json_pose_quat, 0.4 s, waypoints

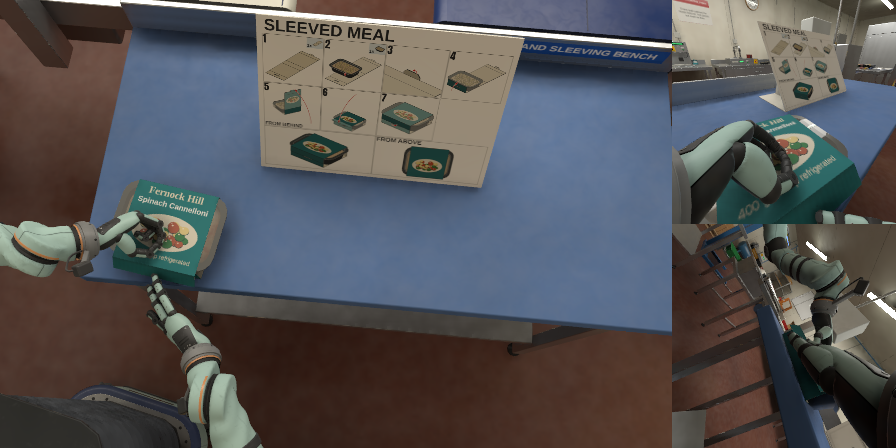R 438 -208 880, 51 19 -84, 42 79 43, 25, tips 47 87 63, 23 120 81, 4 129 85. L 530 -140 946, -8 -71 -70, -99 11 0, 0, tips 16 -34 89, 16 -41 91, 6 -38 53. Base. Camera 364 -505 1963, 28 8 -96, 30 -95 1
{"right": {"position": [0.438, -0.208, 0.880], "rotation": [0.228, 0.273, 0.919, 0.169], "gripper": 0.025, "thumb": [0.047, 0.087, 0.063], "index": [0.023, 0.120, 0.081], "middle": [0.004, 0.129, 0.085]}, "left": {"position": [0.530, -0.140, 0.946], "rotation": [0.285, 0.615, -0.689, 0.257], "gripper": 0.000, "thumb": [0.016, -0.034, 0.089], "index": [0.016, -0.041, 0.091], "middle": [0.006, -0.038, 0.053]}, "base": [0.000, 0.000, 0.000]}

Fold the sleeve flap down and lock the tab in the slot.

{"right": {"position": [0.448, -0.208, 0.873], "rotation": [0.227, 0.273, 0.920, 0.167], "thumb": [0.047, 0.088, 0.063], "index": [0.023, 0.121, 0.081], "middle": [0.004, 0.128, 0.086]}, "left": {"position": [0.530, -0.140, 0.941], "rotation": [0.286, 0.616, -0.688, 0.255], "thumb": [0.018, -0.050, 0.079], "index": [0.019, -0.026, 0.079]}}
